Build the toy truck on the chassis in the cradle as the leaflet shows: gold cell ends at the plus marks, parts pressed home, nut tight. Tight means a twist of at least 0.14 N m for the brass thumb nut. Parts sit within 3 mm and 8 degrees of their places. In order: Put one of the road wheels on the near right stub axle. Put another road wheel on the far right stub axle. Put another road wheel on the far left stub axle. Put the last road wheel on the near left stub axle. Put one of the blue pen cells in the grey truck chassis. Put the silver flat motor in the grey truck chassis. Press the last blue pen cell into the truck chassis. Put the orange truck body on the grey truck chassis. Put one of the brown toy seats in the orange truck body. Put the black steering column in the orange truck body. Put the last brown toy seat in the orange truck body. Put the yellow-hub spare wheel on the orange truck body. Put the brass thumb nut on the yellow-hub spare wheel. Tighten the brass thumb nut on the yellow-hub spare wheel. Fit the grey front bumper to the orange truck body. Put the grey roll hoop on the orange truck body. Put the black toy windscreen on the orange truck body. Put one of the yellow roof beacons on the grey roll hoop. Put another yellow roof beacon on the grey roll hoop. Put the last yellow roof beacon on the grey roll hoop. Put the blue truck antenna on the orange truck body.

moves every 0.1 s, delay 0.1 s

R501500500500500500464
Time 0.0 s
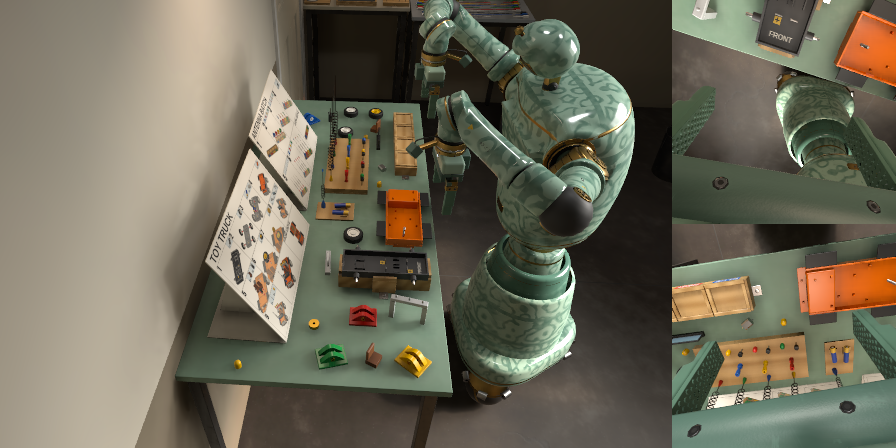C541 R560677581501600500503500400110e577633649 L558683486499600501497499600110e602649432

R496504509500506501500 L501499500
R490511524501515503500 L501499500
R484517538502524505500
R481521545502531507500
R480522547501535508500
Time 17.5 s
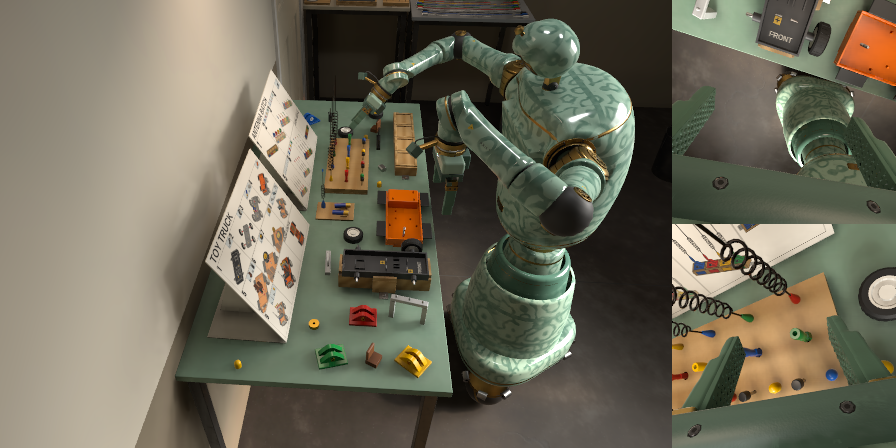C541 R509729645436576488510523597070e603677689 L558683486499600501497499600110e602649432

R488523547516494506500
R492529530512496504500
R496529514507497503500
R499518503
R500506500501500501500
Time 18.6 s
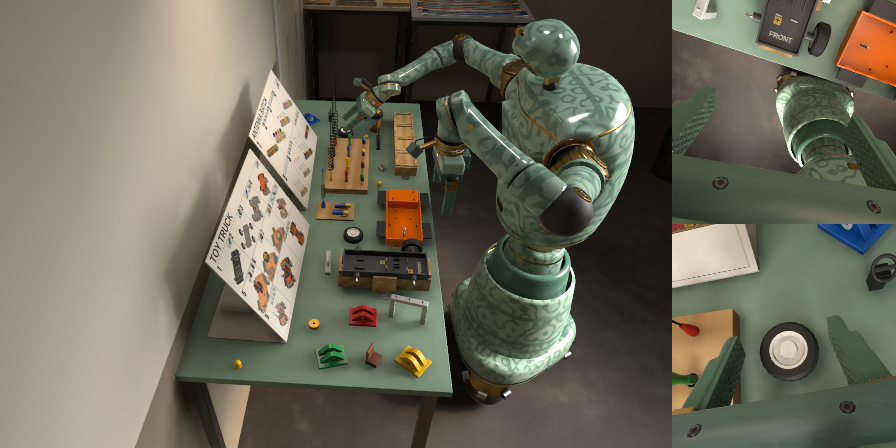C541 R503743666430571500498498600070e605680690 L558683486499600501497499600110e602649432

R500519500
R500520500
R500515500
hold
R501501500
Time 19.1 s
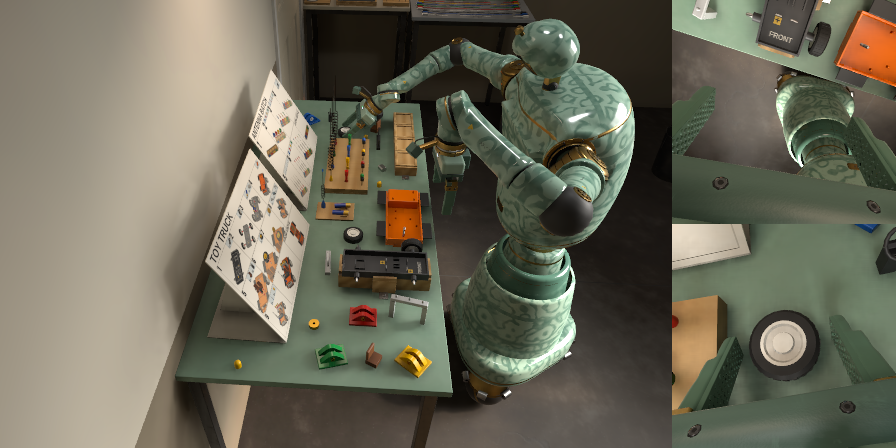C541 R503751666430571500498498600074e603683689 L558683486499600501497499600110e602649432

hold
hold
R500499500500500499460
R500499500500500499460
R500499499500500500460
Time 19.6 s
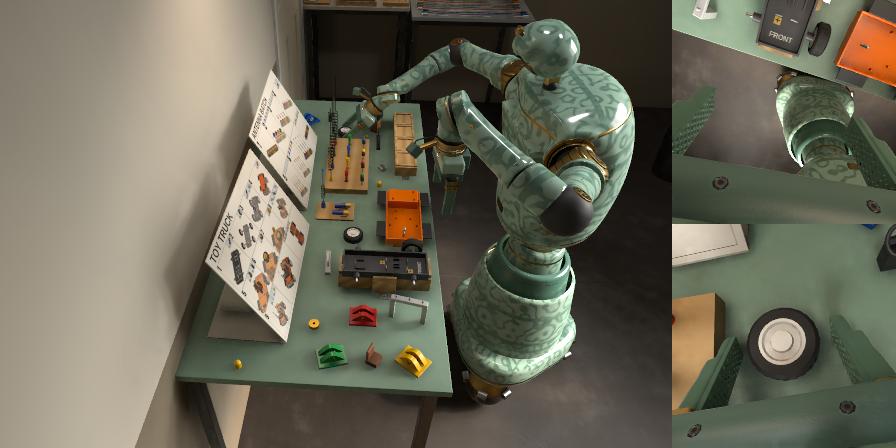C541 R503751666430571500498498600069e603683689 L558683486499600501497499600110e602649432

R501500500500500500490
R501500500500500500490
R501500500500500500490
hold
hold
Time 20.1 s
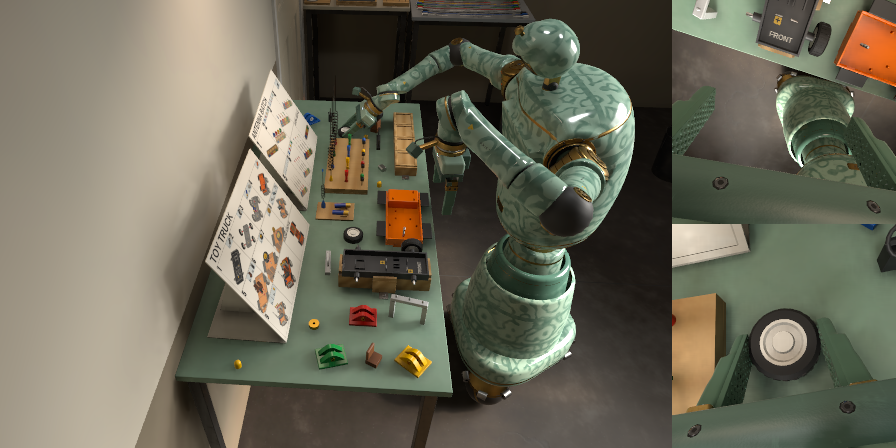C541 R503751666430571500497498600054e603683689 L558683486499600501497499600110e602649432

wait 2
R501482500
R501462499
R502446494e509481505
R504441485499500500500
R509445471495502499500
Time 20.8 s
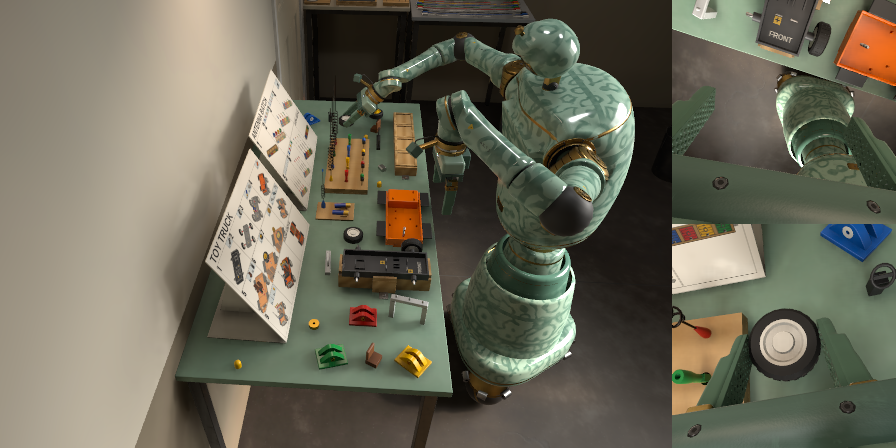C541 R504735664430571499498499600054e606679690 L558683486499600501497499600110e602649432

R514455456490504498500
R518472446486506497500
R521485439483507495500
R522495435481508494500e483496493
R523498434480509493500
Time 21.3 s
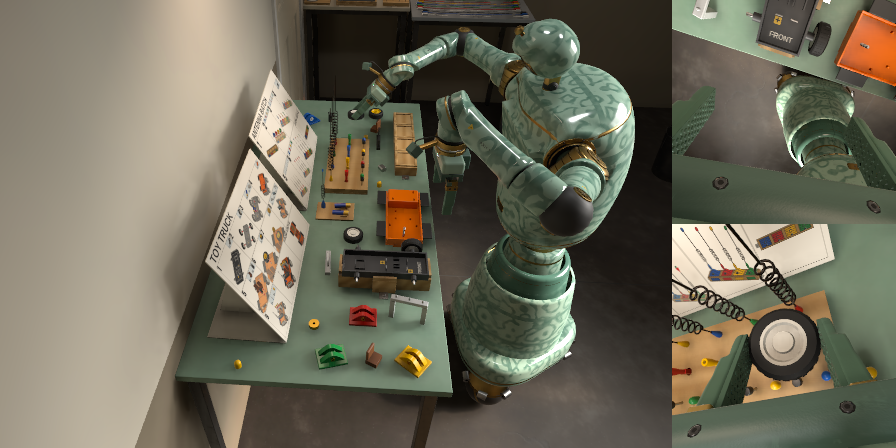C541 R512719638433574490508520598054e604674690 L558683486499600501497499600110e602649432

R523500434479510492500
R522500434478510491500
R520500434478510490500e469502481
R517500433479510489500
R511500432479511488500
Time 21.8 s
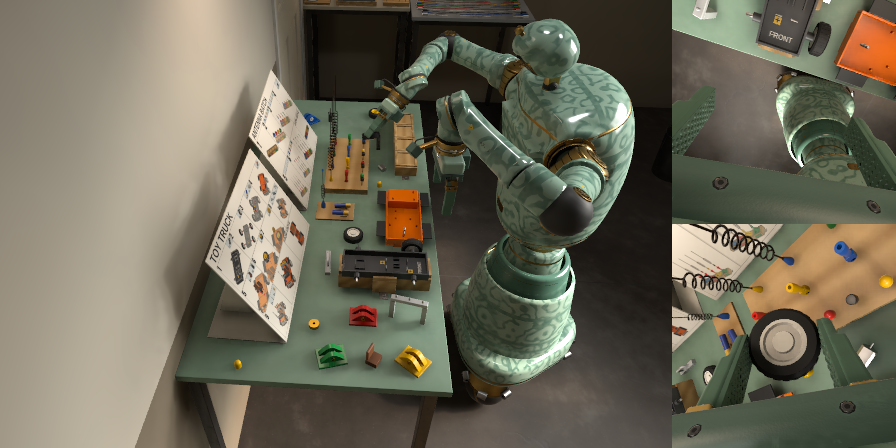C541 R523719604442577474531551580054e591674683 L558683486499600500497499600110e602649432

R506500431479511487500
R500499432479511486500e462512459
R495499432480511486500e465513456
R490499433481511485500e468516453
R487499434481511485500e473518451
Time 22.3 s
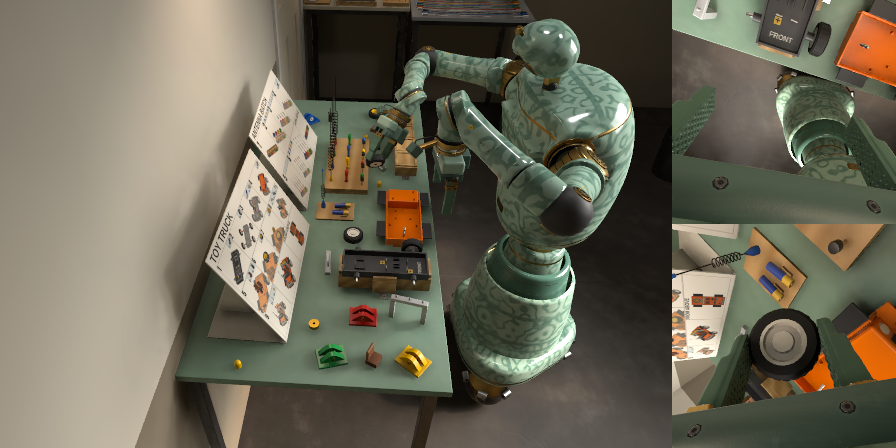C541 R523719568454577457560563549054e571680663 L558683486499600500497500600110e602649432

R485499434482511484500
R485498434483511484500
R485500435484510484500
R484503436485510484500
R485513439487509484500
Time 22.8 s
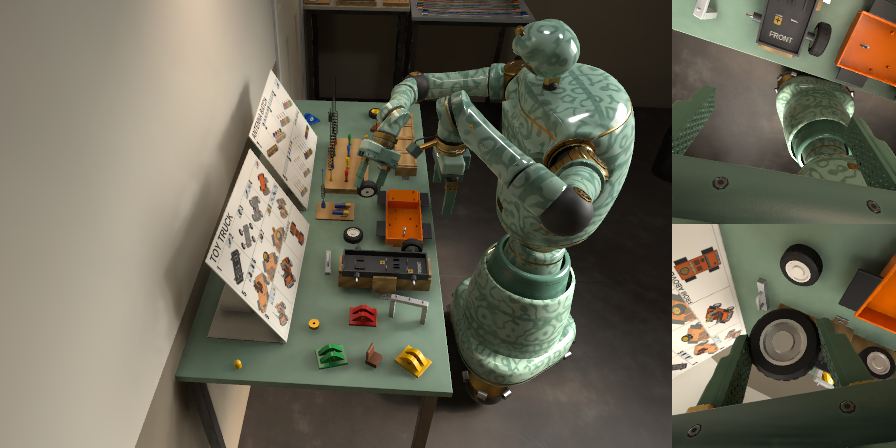C541 R515720533467574442584551517054e559689634 L558683486499600500497499600110e602649432

R487524446488509485500
R491538464489508487500
R495547481491507489500
R497540486494505492500
R499525483497503496500
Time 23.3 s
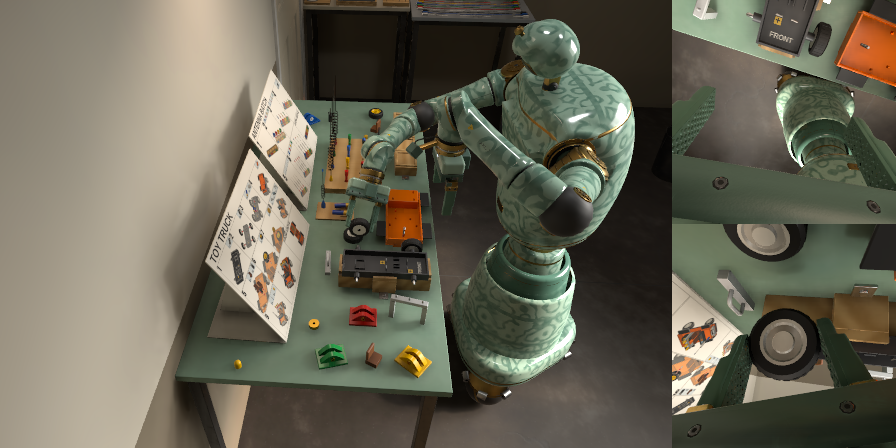C541 R511737513477570432596529497054e562702611 L558683486499600501497499600110e602649432

R499511488
R499504496
hold
hold
hold
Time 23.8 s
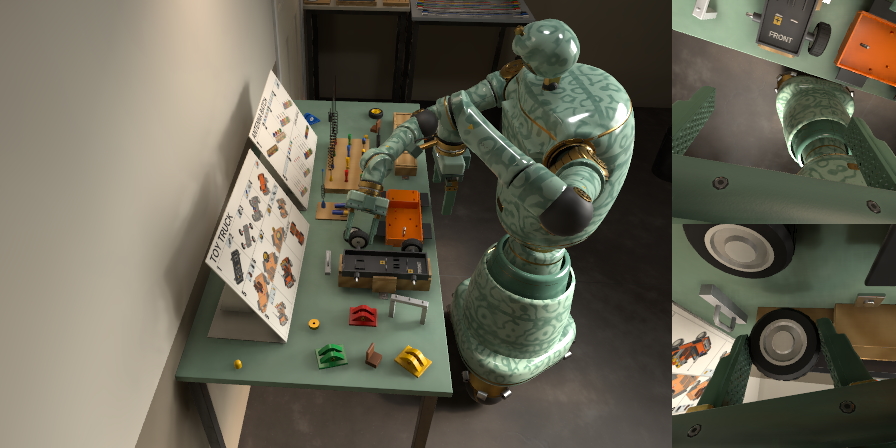C541 R510741508477569432596527495054e564706605 L558683486499600501497499600110e602649432

hold
R500499498500499500500
R500499496
R500499494
R501499494
R500499494
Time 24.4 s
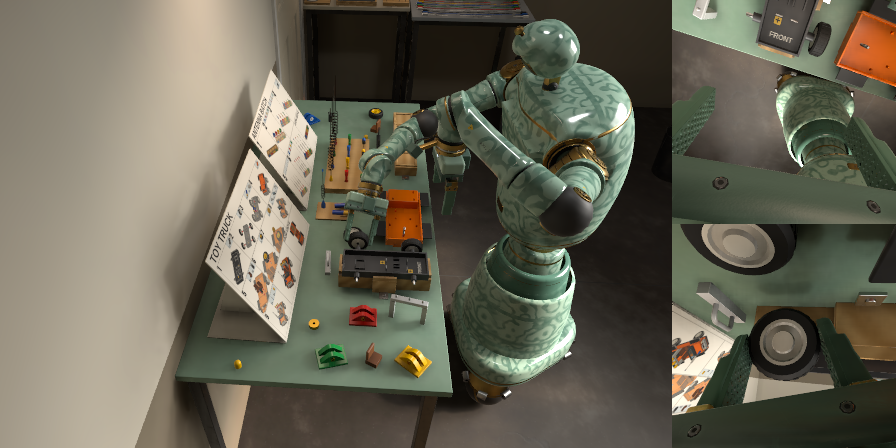C541 R510741507478569432596527496054e564705603 L558683486499600501497499600110e602649432

R500499494
R500499492
R501500491
R501500490
R501500489
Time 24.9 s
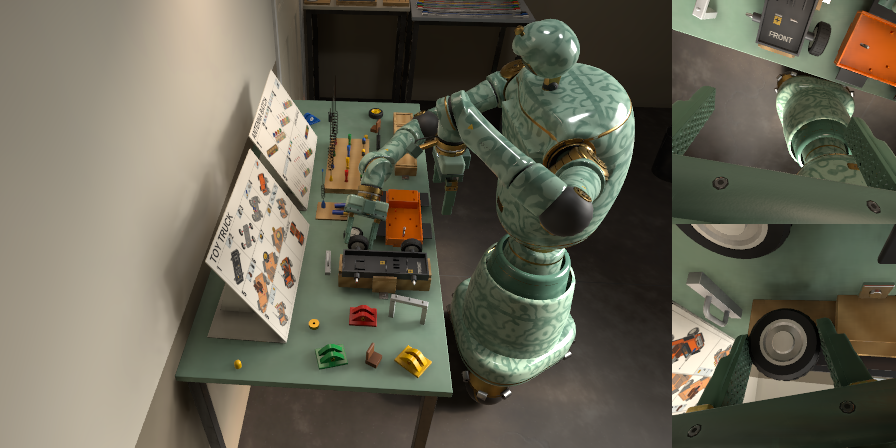C541 R510741503477569431596527496054e565704598 L558683486499600501497499600110e602649432

R501500489
R502500488
R502500488499499500500
R502501490
R502501495
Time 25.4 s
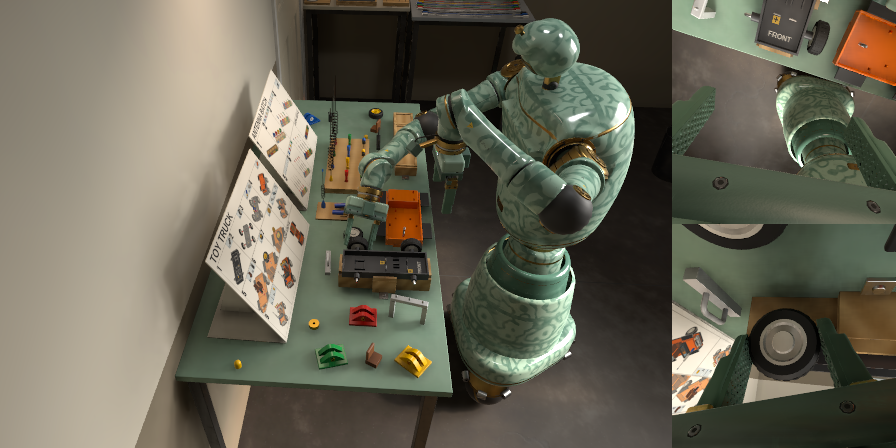C541 R510741502477570432596527496054e565703596 L558683487499600500497500600110e602649432

R502500501
R502500504
R503500506
R502500505
hold
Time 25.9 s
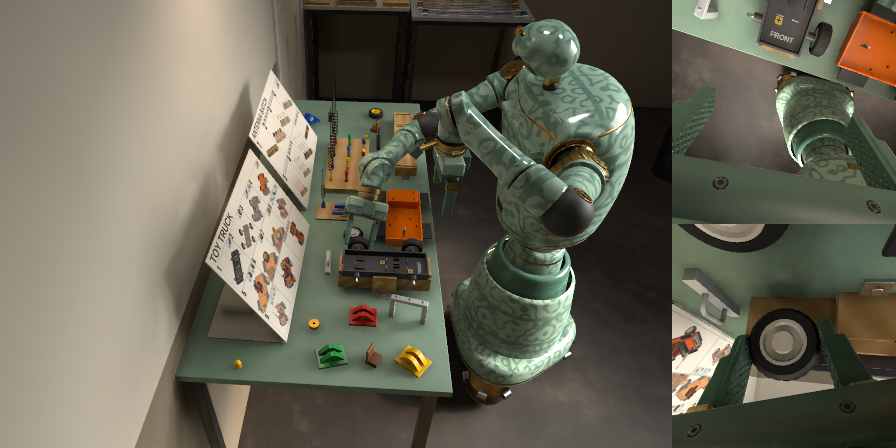C541 R510741502477569431596527496054e564704599 L558683485499600501497499600110e603649432

hold
R501500504500499500516
R501500504
hold
hold
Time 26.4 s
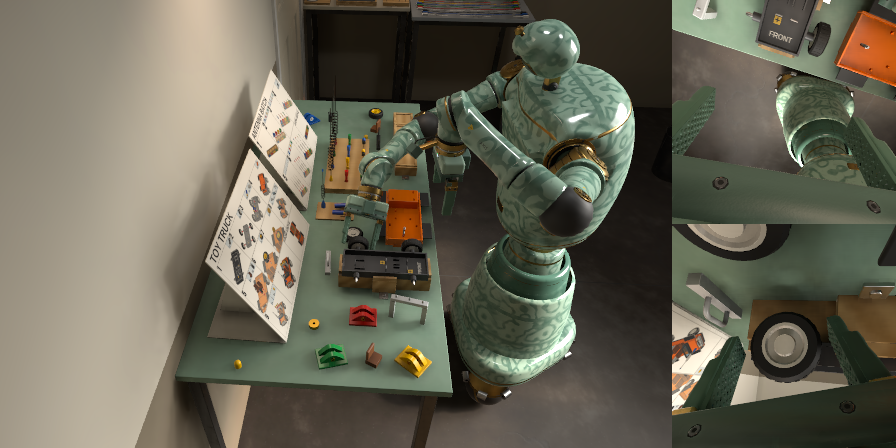C541 R510741504477569431596527495070e564705600 L558683486499600501497499600110e602649432

hold
hold
hold
R504483510 L501500501500500500464
R507468522
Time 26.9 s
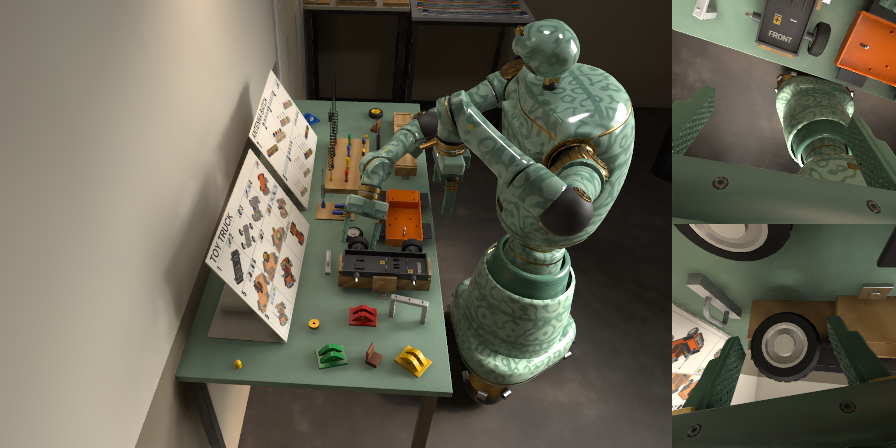C541 R510741504478569431596527496070e564705600 L558683486499600501497499600110e602649432

R505466539501504500500e489488545 L501499501
R502475550501507500500e493491552
R500484557501509500500 L500499500
R499490560501511499500
R498493560500512499500
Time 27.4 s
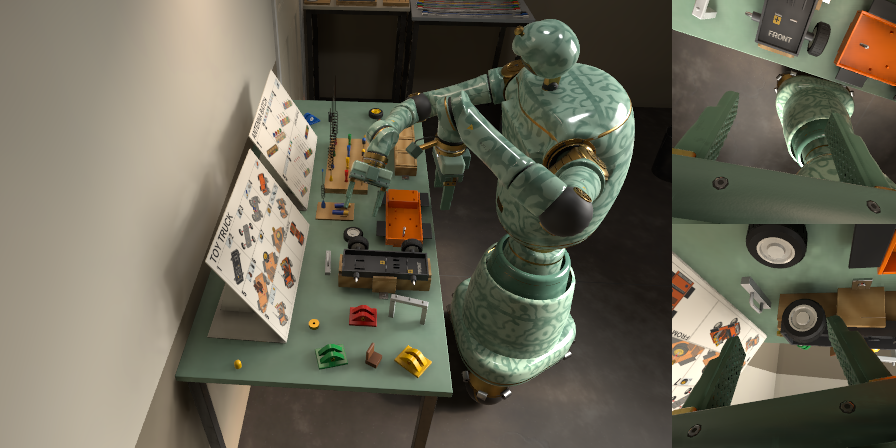C541 R512728527470570435595527486070e561701623 L558683486499600501497499600074e602649432

R497495561500512500500
R496495562500513500500
R496495562500513500500e517496547
R497495561500513500500
R497495560500512500500
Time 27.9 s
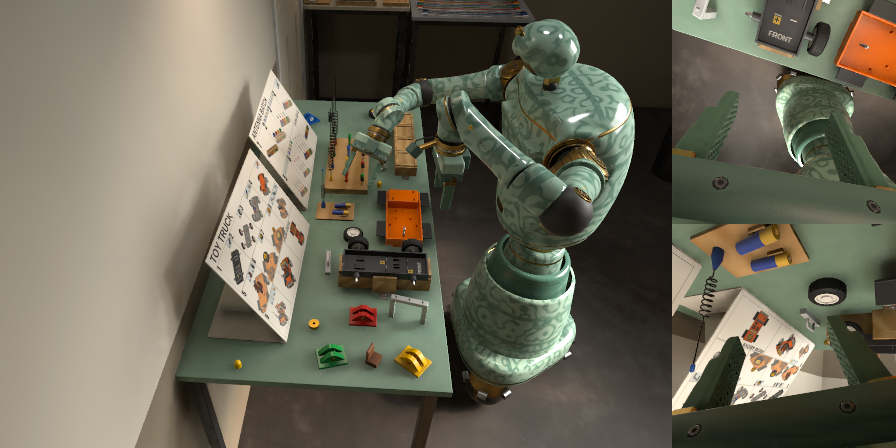C541 R510725559456569443589527464070e568701649 L558683486499600501497499600074e602649432

R497495557500511500500
R498496552499509501500
R499497543499507501500e521494528
R499497533500505500500
R499498518
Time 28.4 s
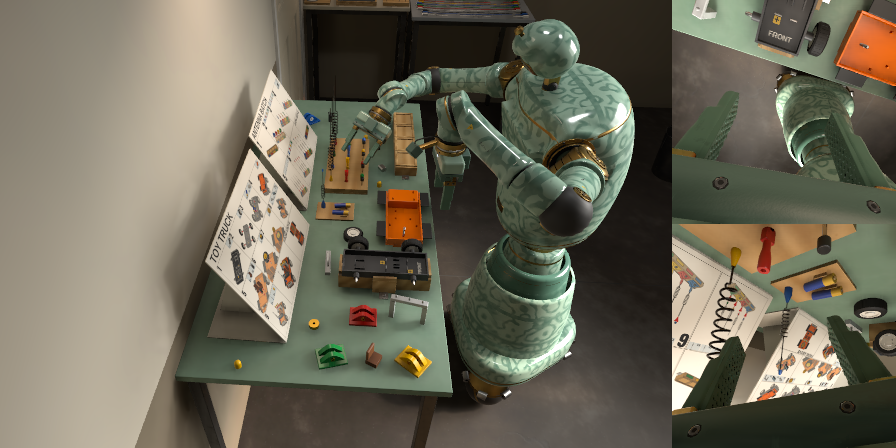C541 R509723585446568450582527450070e579699668 L558683486499600501497499600074e602649432

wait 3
R501499500
hold
hold
L501499500e502497500
Le503497499
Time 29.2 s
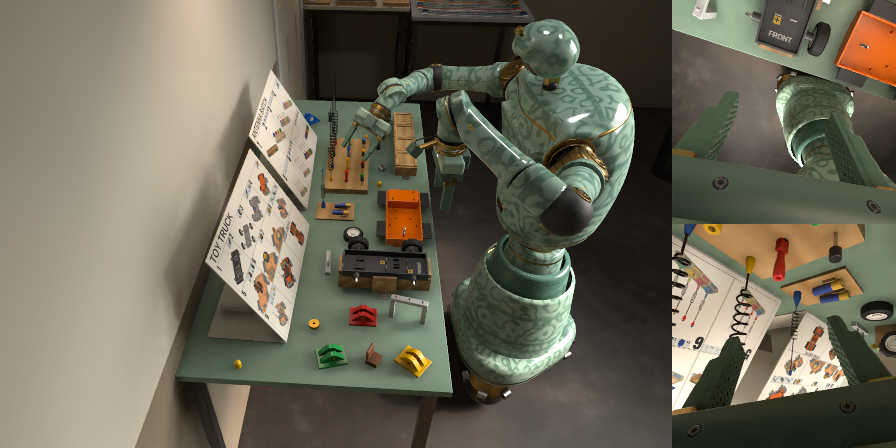C541 R509723588446569451581527449070e581698670 L558683486499600501497499600074e602649432

hold
hold
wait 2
L499500501499502501500
L496500503499506501500
L492500505498511501500e494494506
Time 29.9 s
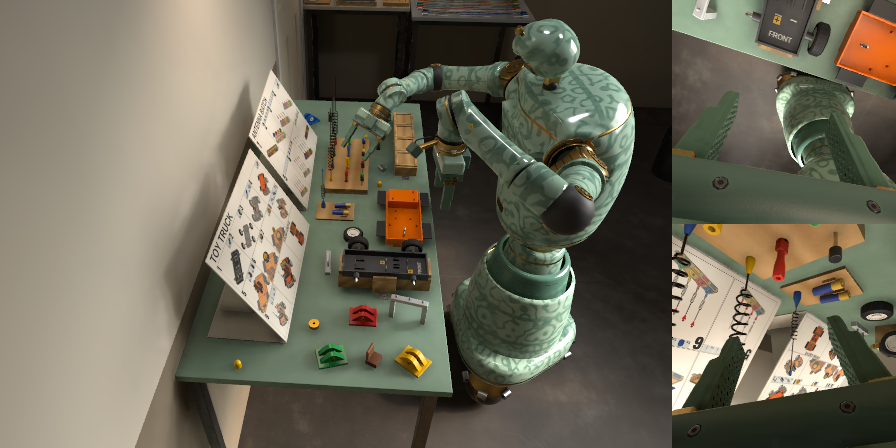C541 R509722588446569451581527449070e582698670 L558683486499600500499500600074e602649433

L488500507497515502500e492491509
L485500509496520503500e490490511
L482500511494524504500e488489513
L479501512493527504500e486488516
L477501514492530504500e484488519
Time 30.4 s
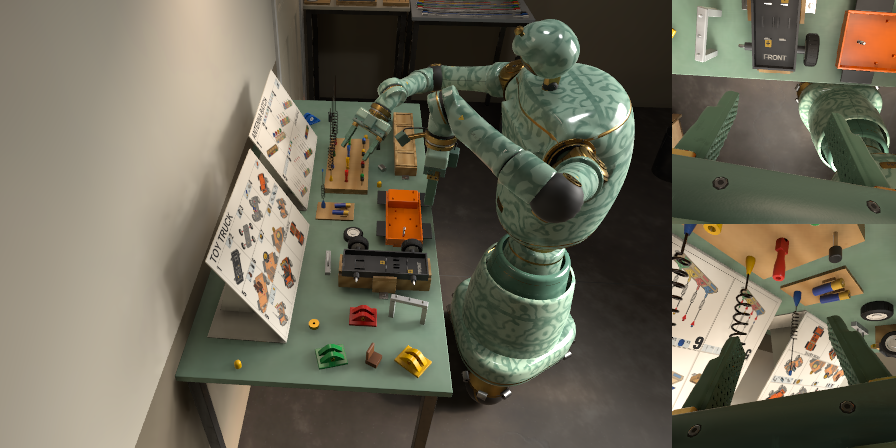C541 R509722588446569451581527449070e581698670 L551683490494600495528507596074e597644437

L475501515490534504500e484488521
L473501517488537504500e484487523
L471501518486539503500e483486527
L471500520485540503500e484486528
L471500521483541502500e486487528
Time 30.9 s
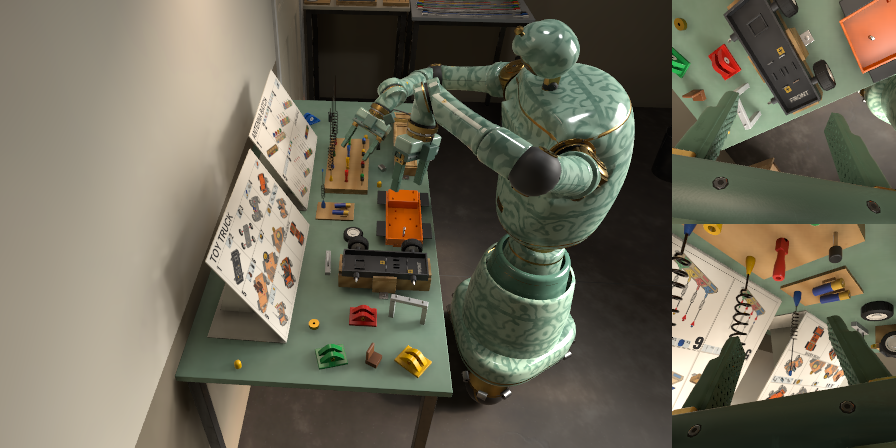C541 R509722588446569451581527449070e582698670 L535684499480596481581527551074e587636452

L471499521481541502500e486488531
L471498521480540501500e487489532
L472497521479539501500e490490529
L475496521478537500500e491491529
L477496521478535500500e492493528
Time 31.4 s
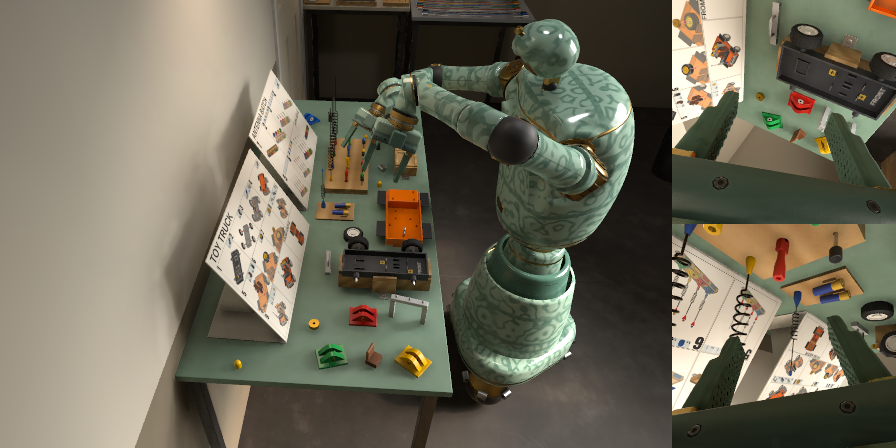C541 R509723588446569451581527449070e581698670 L521684509463588470593533481074e581631465

L479496521479532500500e494494526
L481496519480528499500e496495523
L484496516482524499500e497495521
L488496514484520500500e498496517
L491496512487516500500e498498513
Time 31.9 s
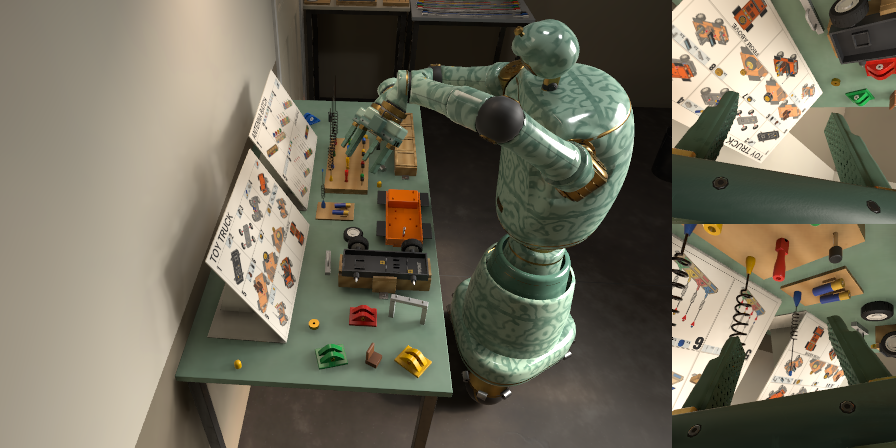C541 R509723588446569451581527449070e581698670 L510682519446576464567513427074e578628479

L493497509491511500500e499499508
L496499505495507500500e500498506
Le500499502
hold
L501499500500500500500
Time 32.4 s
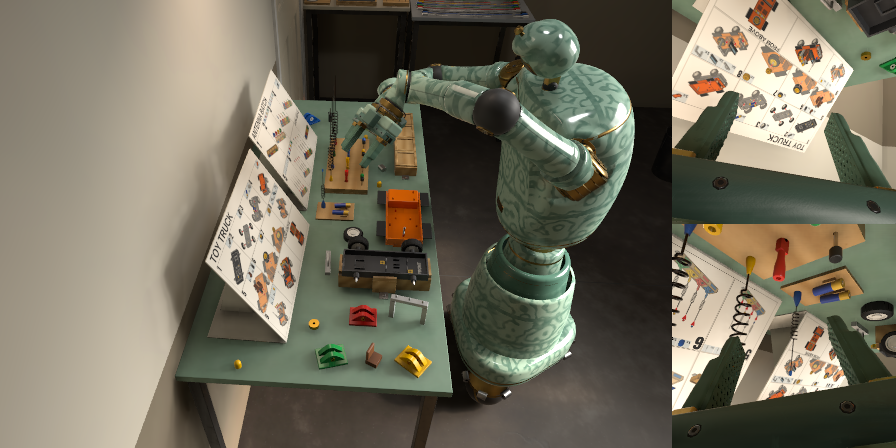C541 R509723588446569451581527449070e582698670 L507681523440571463553501415074e578627483

hold
L500500500
L501511500
L501526500
L501541500
L500550500
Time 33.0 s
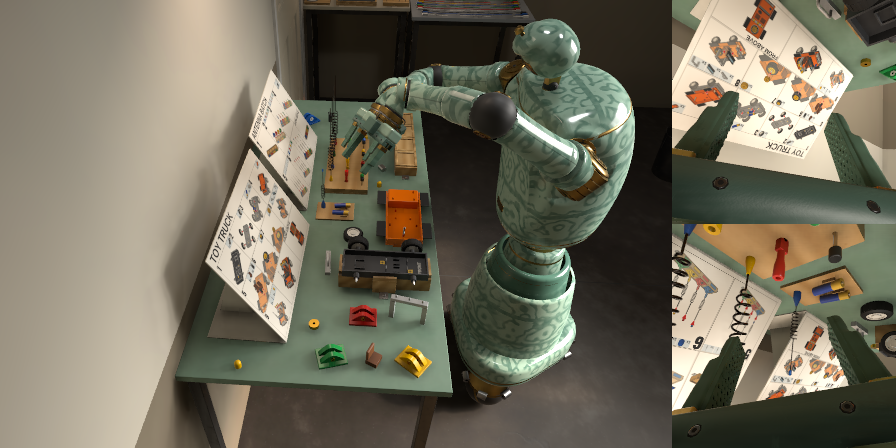C541 R509722588446569451581527449070e582698670 L507689523440571463553501415074e576629484

L501556500
L501557500
L502557500
L502556500
L501553501e485539503
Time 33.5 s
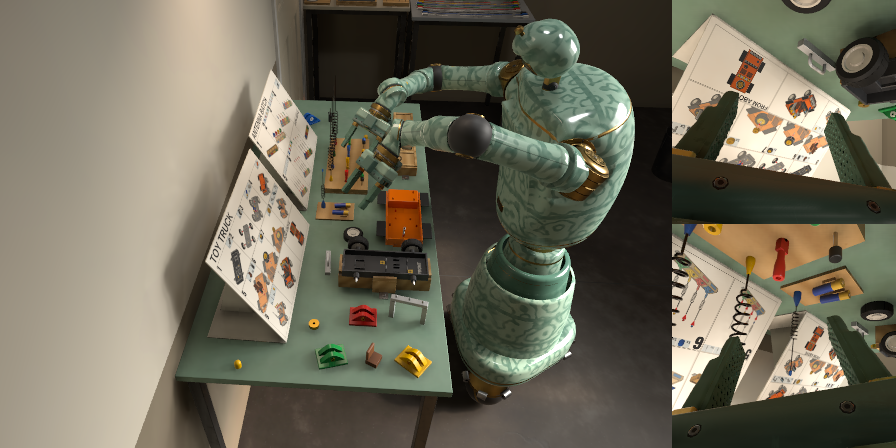C541 R509723588446569451581527449070e582698670 L507718523440571463553500415074e568643486

L501549500e487540501
L501540500
L501530500e494527501
L501518500
hold
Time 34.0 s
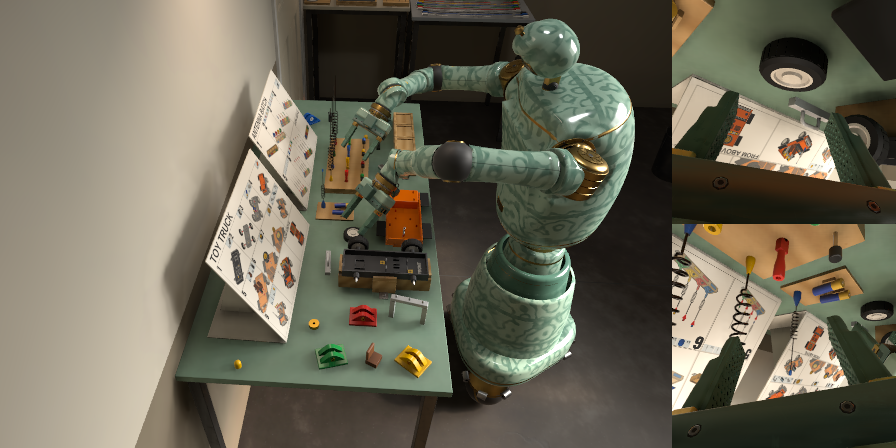C541 R509722588446569451581527449070e582698670 L507740523440571463553500415074e562661488

L501500500
hold
hold
L500506499
L500514499e498515498
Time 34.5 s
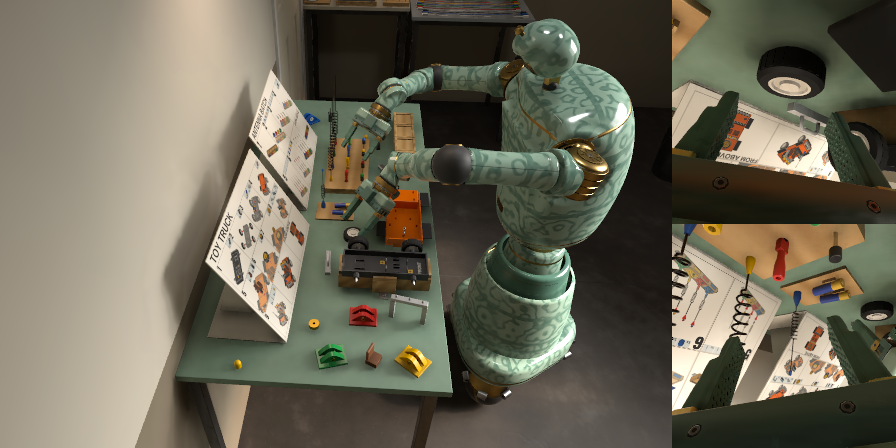C541 R509723588446569451581527449070e582698670 L507741523440571463553501415074e562662487

L500519500e498524495
L500519500e498523497
L500513499
hold
hold
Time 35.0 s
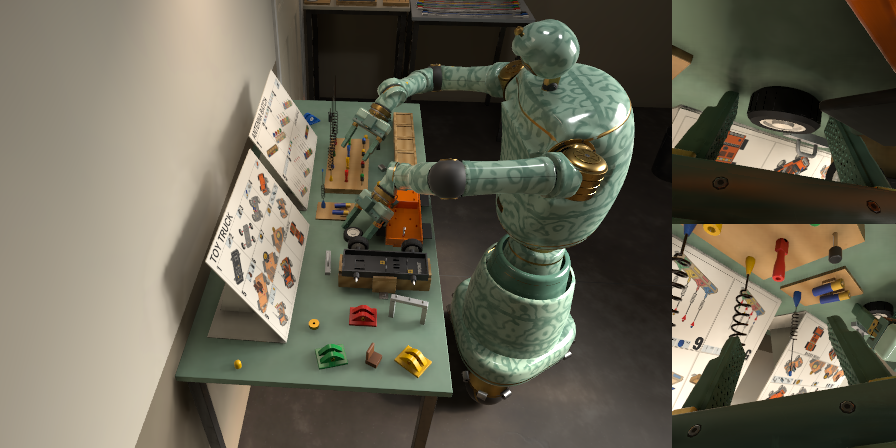C541 R509723588446569451581527449070e581698670 L507749523440571463553500415074e561671486

hold
L501499500500500500460
L501499500500500500460
L501499500500500500460
L500500500500500500490
L500500500500500500490
L501499500500500500490
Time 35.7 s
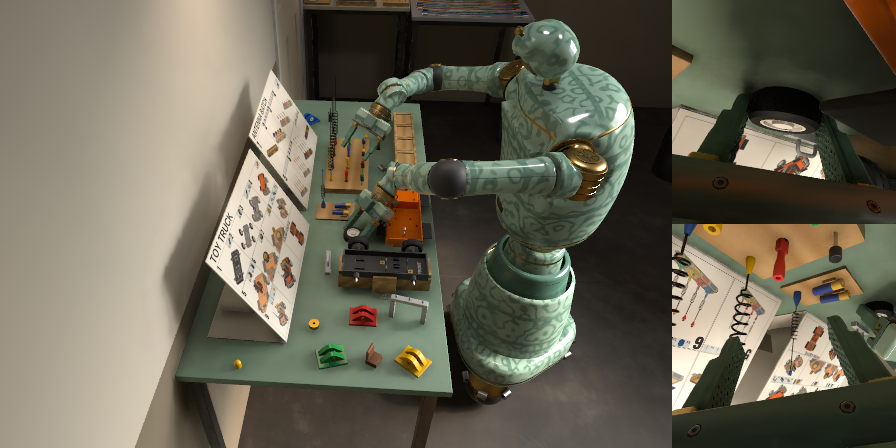C541 R509723588446569451581527449070e581698670 L507749523440571463553500415055e561671486

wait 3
L500500500
hold
hold
L501482500
L501464499
L503448495
L506443489501500500500
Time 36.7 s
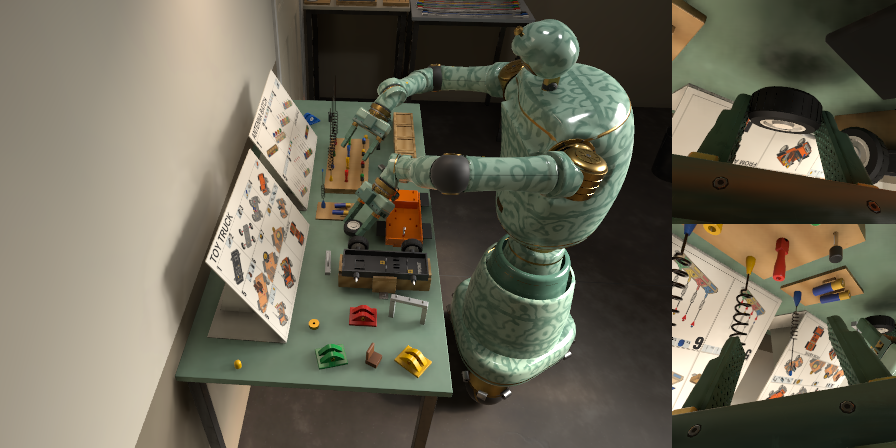C541 R509723588446569451581527449070e581698670 L507740523440571463553501415055e561666485

L512446478507499500500
L519456468515497500500
L526473458523496498500
L528487452528495497500
L525496450530494495500
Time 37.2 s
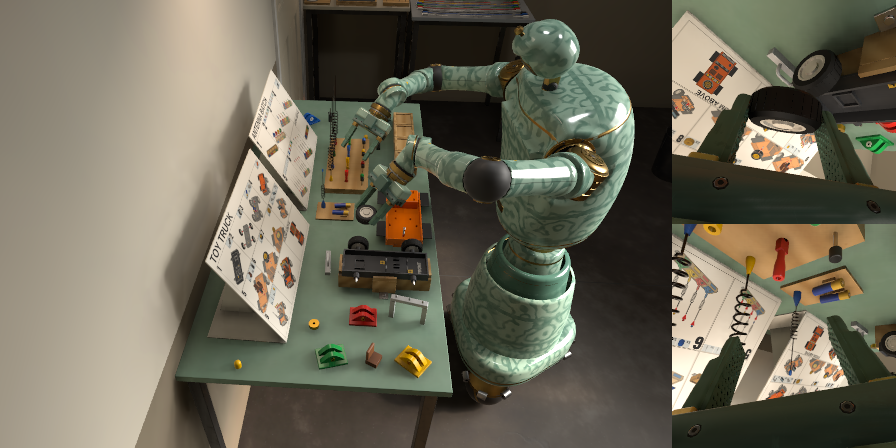C541 R509723588446569451581527449070e581698670 L516718508441578480556521420055e573652460

L519500451531493493500
L510502452530493491500
L502502452530492490500
L492501453529492488500
L484500455528492487500
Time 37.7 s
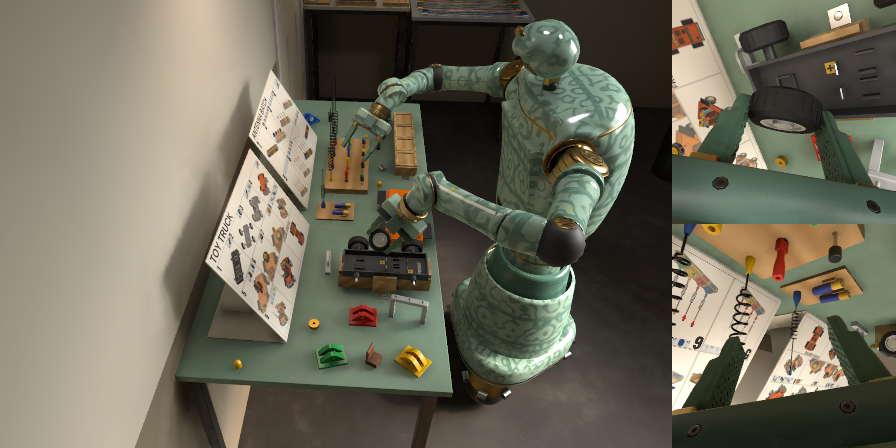C541 R509722588446569451581527449070e581698670 L521718480455586523572550452055e605667426

L478501457527493485500
L475504460526493484500e481505509
L476511465523494484500e471510515
L479517469520494485500e464520520
L485528479519495485500e463532525
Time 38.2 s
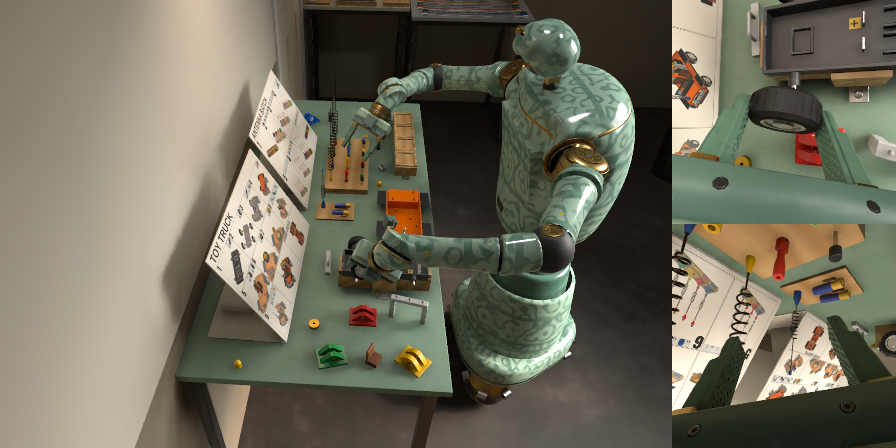C541 R509723588446569451581527449070e582698670 L510721461473579555588544480055e599670429

L493539492518496485500e464545530
L501542506514497487500e475546526
L504533517508497491500e490533514
L503516518503499496500e499516504
hold
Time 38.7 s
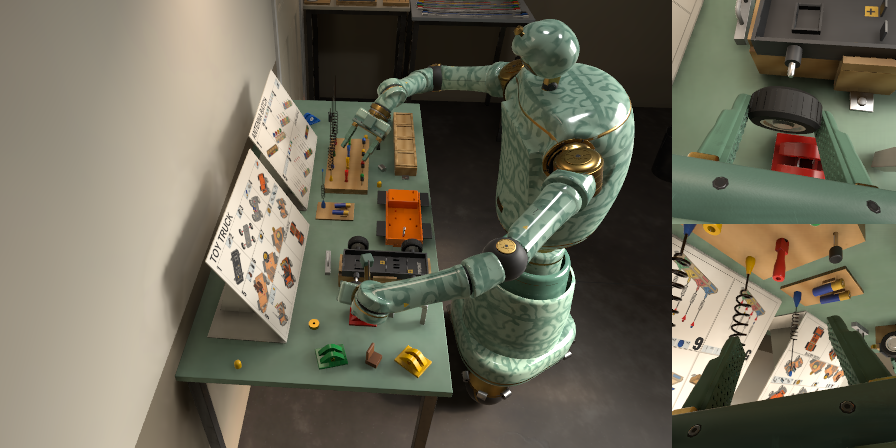C541 R509723588446569451581527449070e582698670 L508738462485568572596527494055e585689441

L501501503500500499500
hold
L500499500
hold
L501499500
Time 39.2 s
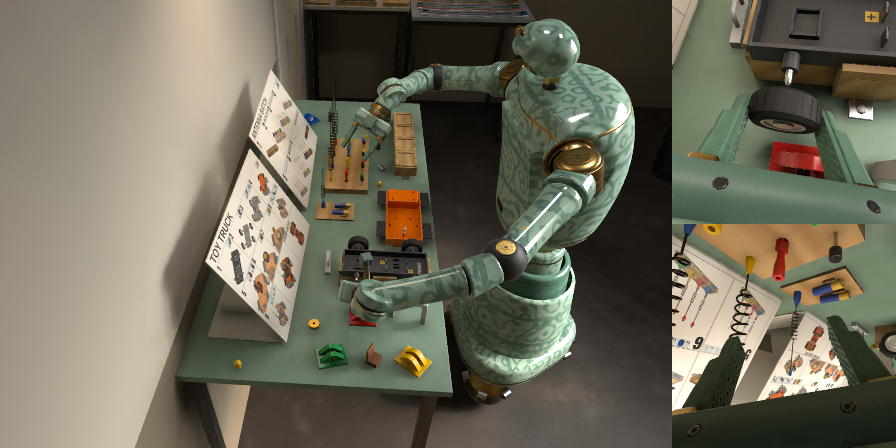C541 R509723588446569451581527449070e582698670 L508739463486568572596526494055e585691441

L501499501
L500497503500499500500
L500497505
L500498506e503504498
L501499506e503506499
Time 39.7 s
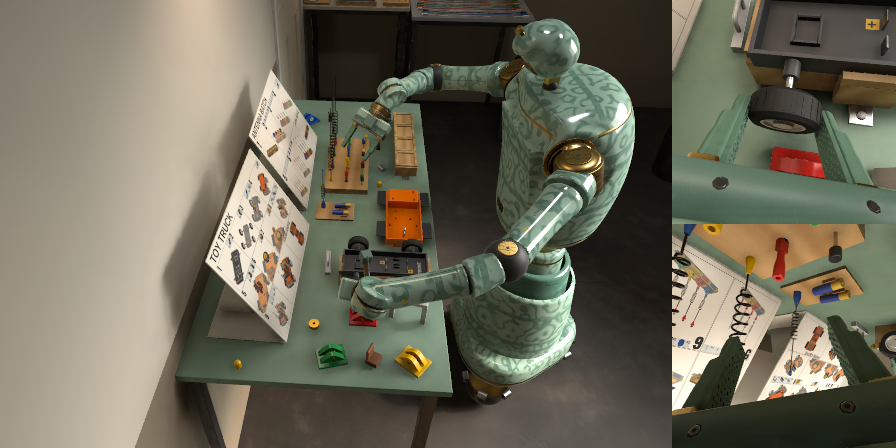C541 R509722588446569451581527449070e582698670 L508738465485568572596526495055e586690441

L501499507e503505499
L501499507e503503499
L501499509e503504498
L501499510e503504498
L501499510e503504499
